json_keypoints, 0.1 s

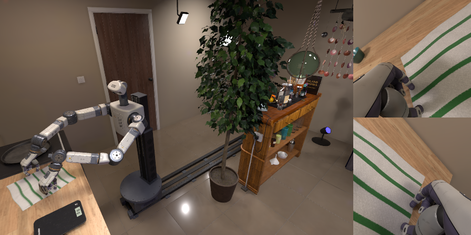R 781 -80 928, 0 0 -100, 100 10 0, 20, tips 15 22 124, 15 71 125, 6 43 75, -10 40 67, -21 39 60. L 754 195 929, 0 1 -100, -100 -10 0, 20, tips 15 -23 124, 15 -71 125, 6 -43 75, -10 -40 66, -21 -39 60. Base. Camera 833 1317 1801, -66 -61 -44, -67 75 -2
{"right": {"points": [780.7, -79.3, 1048.5, 761.0, -81.8, 928.4, 801.0, -77.9, 928.5], "thumb": [15.0, 22.2, 124.2], "index": [14.9, 71.5, 125.1], "middle": [6.3, 43.3, 74.5], "ring": [-9.7, 40.2, 66.6], "little": [-20.9, 39.3, 60.0]}, "left": {"points": [754.4, 194.5, 1049.5, 734.5, 193.3, 929.4, 774.3, 197.3, 929.5], "thumb": [15.2, -22.5, 124.1], "index": [15.2, -71.4, 125.4], "middle": [6.3, -43.5, 74.5], "ring": [-9.7, -40.0, 66.5], "little": [-21.2, -39.0, 60.0]}, "base": [0.0, 0.0, 0.000]}

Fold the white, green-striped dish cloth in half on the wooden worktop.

{"right": {"points": [780.7, -79.3, 1046.5, 761.1, -81.8, 926.4, 800.9, -77.9, 926.5], "thumb": [15.2, 22.0, 124.2], "index": [14.7, 71.7, 125.1], "middle": [6.3, 43.3, 74.6], "ring": [-9.8, 40.2, 66.2], "little": [-20.6, 39.3, 60.1]}, "left": {"points": [754.1, 195.5, 1047.5, 734.3, 194.3, 927.4, 774.0, 198.2, 927.5], "thumb": [15.2, -22.3, 124.1], "index": [15.6, -71.0, 125.2], "middle": [6.3, -43.5, 74.6], "ring": [-9.7, -40.0, 66.6], "little": [-21.0, -39.0, 60.1]}, "base": [-0.1, 0.0, 0.000]}
